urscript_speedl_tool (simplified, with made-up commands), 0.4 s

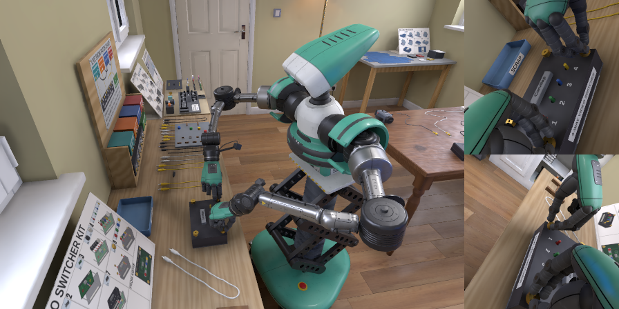R -55 729 840, 0 100 -1, 7 -1 -100, 4, tips 15 37 124, 23 54 124, 6 56 125, -10 40 66, -21 39 60. L -24 731 678, -1 100 -1, 87 1 -49, 3, tips 15 -37 124, 24 -57 125, 6 -52 123, -10 -40 66, -21 -39 59. Base. Camera 805, 0 54 84, 100 -1 0

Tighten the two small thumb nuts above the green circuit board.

right: speedl(in_tool([0.007, 0.002, -0.001, -0.01, 0.02, 1.60]), a=5)
right: rq_move(232)
right: set_thumb([0.000, 0.000, 0.000])
right: set_index([0.000, 0.007, 0.001])
right: set_middle([0.000, 0.000, 0.003])
right: set_ring([0.000, 0.000, 0.000])
right: set_little([0.000, 0.000, 0.000])
left: speedl(in_tool([-0.004, -0.003, 0.001, 0.01, 0.00, 1.62]), a=5)
left: rq_move(234)
left: set_thumb([0.000, 0.000, 0.000])
left: set_index([-0.001, 0.000, -0.003])
left: set_middle([0.002, -0.008, 0.004])
left: set_ring([0.000, 0.000, 0.000])
left: set_little([0.000, 0.000, 0.000])
set_base([0.000, 0.000, 0.000])
